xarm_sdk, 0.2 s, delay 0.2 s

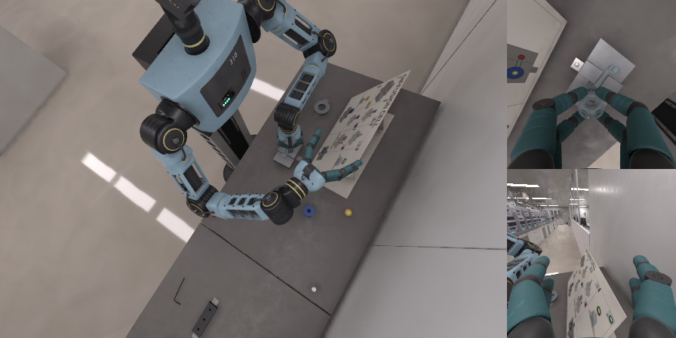R 473 -29 370, 24 97 -7, 97 -24 -1, 112, tips 19 -66 131, 19 66 131, -19 66 131, -19 -66 131. L 281 37 89, 0 0 -100, -83 -56 0, 10, tips 19 13 130, 19 -13 130, -19 -14 130, -19 13 130. Base. Camera 516 -283 995, -32 15 -94, 83 53 -19
right.set_servo_cartesian([473.0, -29.0, 370.4, -173.2, -85.9, 69.1])
right.set_gripper_position(850)
right.move_thumb(18.6, -65.9, 131.1)
right.move_index(18.6, 65.7, 131.2)
right.move_middle(-18.6, 65.7, 131.2)
right.move_ring(-18.6, -65.7, 131.2)
left.set_servo_cartesian([281.2, 37.3, 89.5, -179.9, 0.3, -55.9])
left.set_gripper_position(77)
left.move_thumb(19.0, 12.9, 130.0)
left.move_index(18.6, -13.4, 130.1)
left.move_middle(-18.6, -14.5, 130.3)
left.move_ring(-18.6, 13.1, 130.3)
base.move(0.0, 0.0, 0.0)

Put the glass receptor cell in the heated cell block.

right.set_servo_cartesian([472.9, -29.1, 370.3, -174.5, -85.9, 70.4])
left.set_servo_cartesian([281.8, 37.3, 77.8, -180.0, 0.1, -55.9])
left.set_gripper_position(0)
left.move_thumb(18.8, 7.5, 128.1)
left.move_index(18.6, -4.6, 127.0)
left.move_middle(-18.6, -3.6, 126.2)
left.move_ring(-18.6, 2.5, 126.3)
base.move(0.1, 0.1, 0.0)
